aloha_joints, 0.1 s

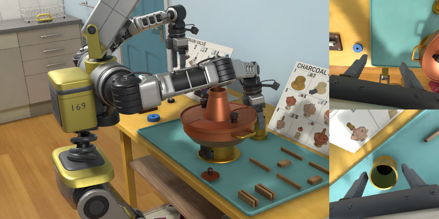R joints 95 4 -116 48 -78 69 63, 608 -71 72, 17 -6 -98, -35 -94 0, 81. L joints 107 45 -83 106 -72 105 -121, 400 176 269, 0 0 -100, -10 -100 0, 79. Torso joints 377. Base. Camera -314 -1312 712, 37 86 -35, 91 -42 -6
[1.867, 0.785, -1.445, 1.858, -1.265, 1.825, -2.110, 0.71, 1.658, 0.068, -2.032, 0.842, -1.357, 1.213, 1.107, 0.74, 0.377, 0.000, 0.000, 0.000]

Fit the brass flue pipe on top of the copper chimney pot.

[1.867, 0.785, -1.445, 1.858, -1.265, 1.825, -2.111, 0.71, 1.658, 0.068, -2.032, 0.842, -1.357, 1.213, 1.107, 0.74, 0.377, 0.000, 0.000, 0.000]
